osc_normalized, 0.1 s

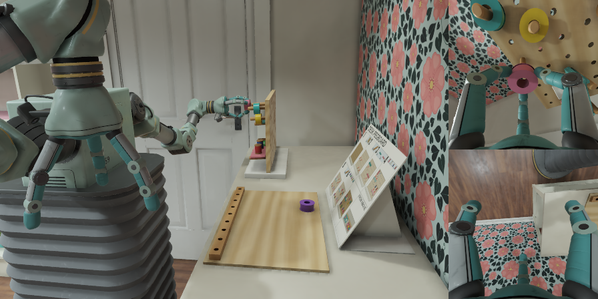R 304 -409 351, 0 0 -100, 57 82 0, 142, tips 0 -82 147, 71 41 147, -71 41 147. L 354 780 300, 100 -3 4, 4 4 -100, 43, tips 0 29 146, 27 -15 146, -25 -15 146. Base. Camera 565 -808 530, -19 95 -26, 98 19 -5

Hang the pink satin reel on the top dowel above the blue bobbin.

[0.000, 0.000, 0.000, 0.000, 0.000, 0.000, -1.00, 0.000, 0.000, 0.000, 0.000, 0.000, 0.000, 0.000, 0.000, 0.000, 0.043, 0.002, 0.000, 0.000, 0.000, 0.000, 0.60, 0.000, 0.000, 0.000, 0.000, 0.000, 0.000, 0.000, 0.000, 0.000, 0.000, 0.000, 0.000]
